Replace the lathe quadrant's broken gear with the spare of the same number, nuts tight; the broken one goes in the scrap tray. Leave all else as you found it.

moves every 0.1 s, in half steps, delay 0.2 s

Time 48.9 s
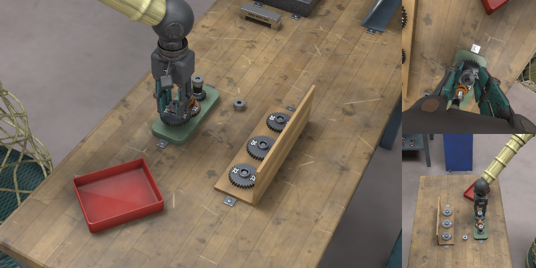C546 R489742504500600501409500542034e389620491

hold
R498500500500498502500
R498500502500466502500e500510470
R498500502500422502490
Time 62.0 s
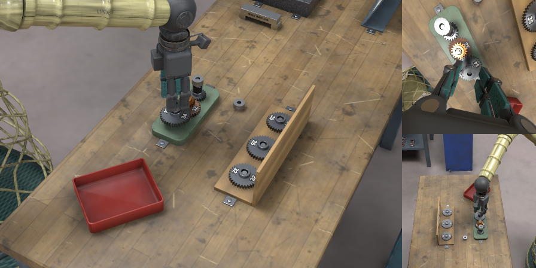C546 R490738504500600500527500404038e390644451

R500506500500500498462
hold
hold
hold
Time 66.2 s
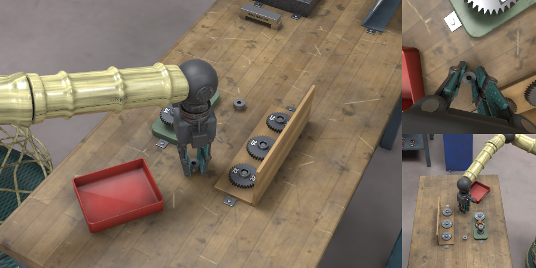C546 R501758473500600500597500523024e393676430

R500458500500516500500
R498420506500532498500e488458508
R490398530500550498500e484442516
R478404558500560500500e488432528
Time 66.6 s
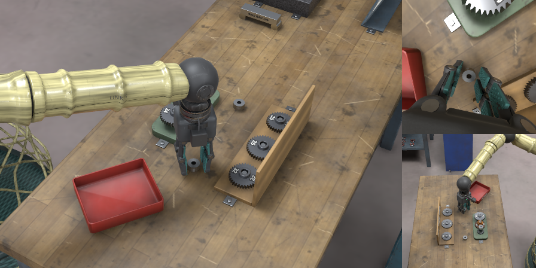C546 R501754473500600500598500518038e392674431

R467438592500560502500e494436536
R459476614500554500500e502448538
R459498612500548500500e506458538
R465502594502538500500
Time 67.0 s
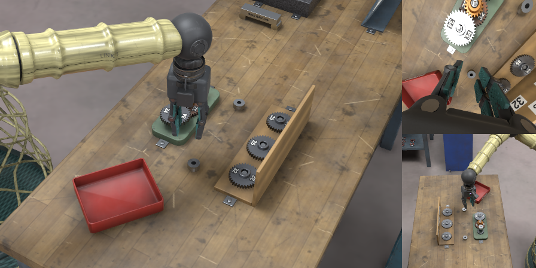C546 R497736485500600500598500478038e389661436

R480502554502522502500
hold
hold
hold
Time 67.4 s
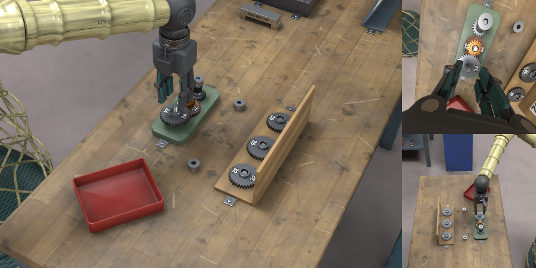C546 R490735504500600500588500452038e391653443

R500524502
R500548502
R500554500e512522494
R500538500500500498500e508518492
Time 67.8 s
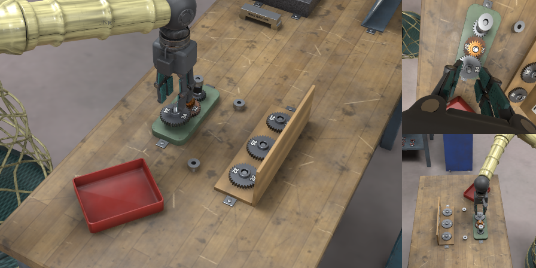C546 R490737504500600500588500452038e391654443

R498520500
R500508500500500500462
hold
hold
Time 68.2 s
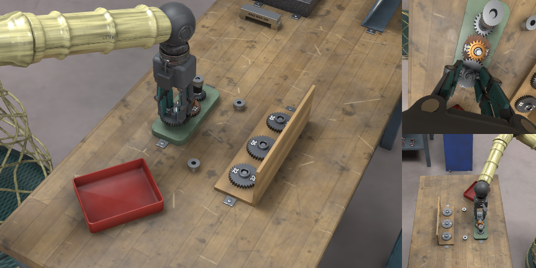C546 R490746504500600500588500452038e393658442

hold
hold
hold
R500490500
R500474500
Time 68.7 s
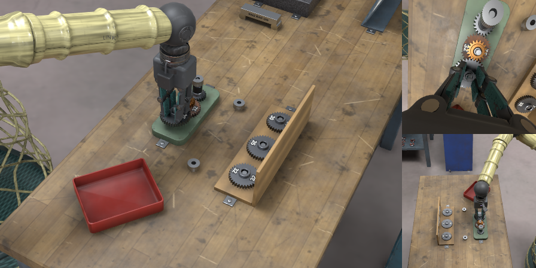C546 R490746504500600500588500452023e393658442

R500454502
R502442498e488480504
R524438484e498490508
R552446468e512502514
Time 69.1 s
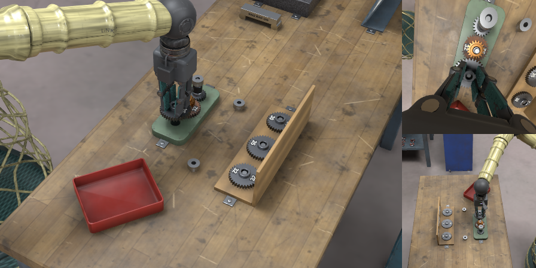C546 R490740504500600500588500452023e392656442

R578478455e532522518
R588516447e546540520
R570562456e544552512
R544594472e536554502
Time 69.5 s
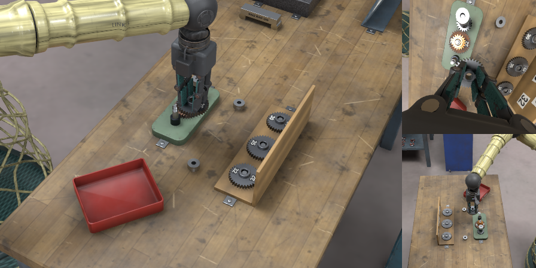C546 R502732496499600501588501452023e395656445

R518596488e524546496
R506578498e514534494
R498556502e508524494
R498532502e504514496
